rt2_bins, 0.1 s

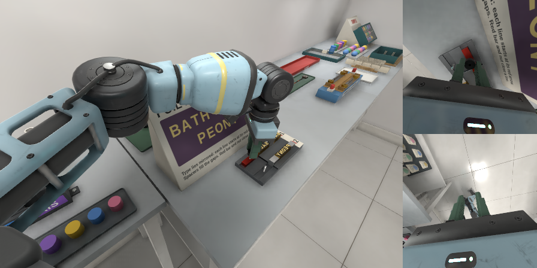R 361 -383 984, 0 2 -100, -49 -87 -1, 26. L 622 28 861, -1 1 -100, 92 39 0, 24. Base. Head 21 40. Camera 217 30 1243, 71 27 -65, 36 -93 0

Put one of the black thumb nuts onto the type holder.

0 128 128 128 128 128 128 194 128 128 127 128 128 128 255 128 128 128 128 128
